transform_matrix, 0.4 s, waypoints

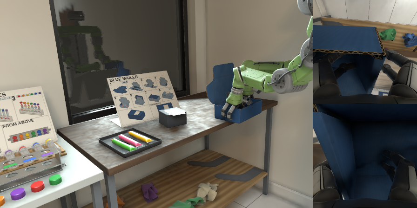R 563 -182 17, 4 2 -100, -6 100 2, 85, tips 18 -50 146, 18 50 147, -18 50 146, -18 -50 147. L 530 13 21, 26 -5 -97, -4 100 -6, 56, tips 18 33 132, 18 -39 139, -18 -28 130, -18 30 131. Base. Camera -193 1085 426, 77 -59 -24, -62 -78 -7
right matrix: -0.997 -0.065 0.036 0.563 -0.064 0.998 0.024 -0.182 -0.037 0.022 -0.999 0.017; gripper: 0.085; thumb: 0.018 -0.050 0.146; index: 0.018 0.050 0.147; middle: -0.018 0.050 0.146; ring: -0.018 -0.050 0.147
left matrix: -0.965 -0.042 0.258 0.530 -0.056 0.997 -0.046 0.013 -0.255 -0.059 -0.965 0.021; gripper: 0.056; thumb: 0.018 0.033 0.132; index: 0.018 -0.039 0.139; middle: -0.018 -0.028 0.130; ring: -0.018 0.030 0.131
base: 0.000 0.000 0.000

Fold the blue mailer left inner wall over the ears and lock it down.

right matrix: -0.997 -0.065 0.037 0.556 -0.066 0.997 -0.031 -0.184 -0.035 -0.034 -0.999 -0.002; gripper: 0.070; index: 0.018 0.044 0.150; middle: -0.018 0.050 0.147; ring: -0.018 -0.049 0.147
left matrix: -0.966 -0.058 0.254 0.531 -0.056 0.998 0.013 0.016 -0.254 -0.002 -0.967 0.012; gripper: 0.052; thumb: 0.018 0.030 0.131; index: 0.018 -0.038 0.139; middle: -0.018 -0.029 0.130; ring: -0.018 0.022 0.131
